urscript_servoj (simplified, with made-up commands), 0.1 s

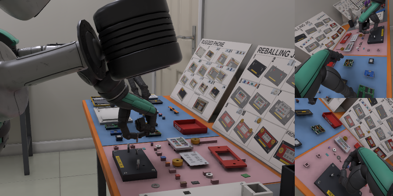R joints 128 21 -103 123 61 -75 95, 460 67 50, 4 2 -100, 97 25 5, 0, tips 17 37 106, 19 53 108, 7 44 68, -10 41 61, -22 40 55. L joints 113 97 -90 111 132 -60 -44, 478 321 90, 0 -30 -95, -63 74 -23, 96, tips 15 12 123, 21 -106 124, 4 -106 125, -13 -107 122, -28 -104 102. Torso joints 98. Base. Camera 276 -734 335, 24 95 -21, 97 -25 0
right: servoj([2.2402, 0.3622, -1.7950, 2.1520, 1.0572, -1.3118, 1.6629])
right: rq_move(255)
right: set_thumb([0.017, 0.037, 0.106])
right: set_index([0.019, 0.053, 0.108])
right: set_middle([0.007, 0.044, 0.068])
right: set_ring([-0.010, 0.041, 0.061])
right: set_little([-0.022, 0.040, 0.055])
left: servoj([1.9737, 1.6921, -1.5735, 1.9323, 2.3082, -1.0544, -0.7682])
left: rq_move(0)
left: set_thumb([0.015, 0.012, 0.123])
left: set_index([0.021, -0.106, 0.124])
left: set_middle([0.004, -0.106, 0.125])
left: set_ring([-0.013, -0.107, 0.122])
left: set_little([-0.028, -0.104, 0.102])
set_torso([0.098])
set_base([0.000, 0.000, 0.0000])

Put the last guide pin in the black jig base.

right: servoj([2.2652, 0.4821, -1.8149, 2.2605, 1.0654, -1.4010, 1.7586])
right: set_thumb([0.018, 0.039, 0.105])
right: set_index([0.019, 0.052, 0.106])
right: set_little([-0.021, 0.040, 0.055])
left: servoj([1.9756, 1.6930, -1.5709, 1.9332, 2.3075, -1.0565, -0.7662])
